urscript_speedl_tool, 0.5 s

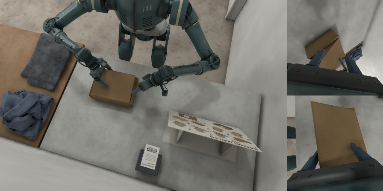R -225 1039 472, 46 86 -23, -22 -15 -96, 97. L -46 985 375, -65 75 -12, -60 -60 -54, 66. Base. Camera 1951, -2 94 33, 100 2 0

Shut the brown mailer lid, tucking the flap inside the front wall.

speedl(in_tool([-0.016, -0.018, 0.030, 0.09, -0.01, 0.05]), a=5) # right
rq_move(0) # right
speedl(in_tool([0.000, 0.000, 0.000, 0.00, 0.00, 0.00]), a=5) # left
rq_move(102) # left
set_base([0.000, 0.000, 0.000])
